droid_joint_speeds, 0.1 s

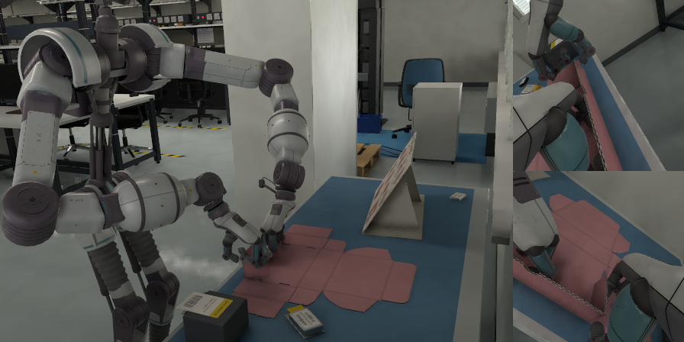R joints 47 46 -69 115 20 -72 67, 553 -127 46, -8 0 -100, 100 4 -8, 27, tips 24 26 133, 24 94 136, 8 54 92. L joints 89 35 -120 94 102 -25 -43, 565 48 5, -1 6 -100, -4 100 6, 29, tips 24 -23 134, 24 -92 136, 9 -54 93. Torso joints 548. Base. Camera 1150 -1190 714, -43 85 -30, 90 44 -6

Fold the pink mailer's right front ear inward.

[0.01, 0.00, 0.00, -0.02, 0.01, 0.01, -0.01, 0.77, 0.000, 0.000, 0.000, -0.001, -0.019, -0.002, 0.000, 0.000, 0.000, 0.00, 0.00, 0.00, 0.00, 0.00, 0.00, 0.00, 0.72, 0.000, 0.000, 0.000, 0.000, 0.000, 0.000, 0.000, 0.000, 0.000, 0.000, 0.000, 0.000, 0.00]
